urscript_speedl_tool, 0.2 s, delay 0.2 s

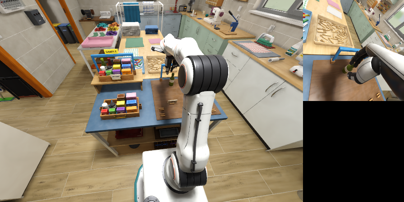R 150 492 756, 0 100 0, 51 0 86, 30, tips 21 41 177, 33 92 178, 9 92 177, -14 57 94, -30 55 85. Base. Camera 686, 0 76 65, 100 0 0

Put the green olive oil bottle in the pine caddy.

speedl(in_tool([-0.028, 0.070, 0.044, 0.00, 0.01, 0.01]), a=5)
rq_move(198)
set_thumb([0.000, 0.000, 0.000])
set_index([0.000, 0.000, 0.000])
set_middle([0.000, 0.000, 0.000])
set_ring([0.000, 0.000, 0.000])
set_little([0.000, 0.000, 0.000])
set_base([0.000, 0.000, 0.00])
